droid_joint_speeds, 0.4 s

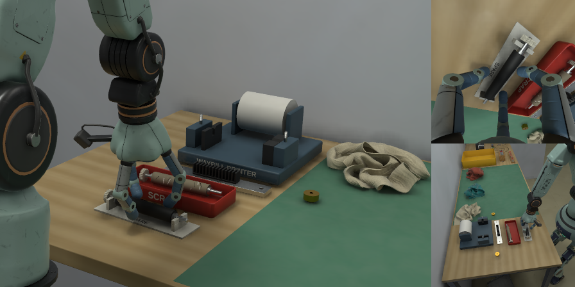R joints 15 10 140 7 13 0, 299 -93 32, 12 -5 -99, 92 -36 13, 55, tips 0 -36 147, 31 18 147, -31 18 146. Torso joints 209. Base. Camera -737 -372 519, 93 15 -34, 17 -98 4

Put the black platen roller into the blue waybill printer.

[0.00, 0.00, 0.00, 0.00, 0.00, 0.00, 0.67, 0.000, 0.014, 0.005, -0.007, -0.005, 0.003, 0.008, -0.006, 0.003, 0.000, 0.000, 0.000, 0.000]
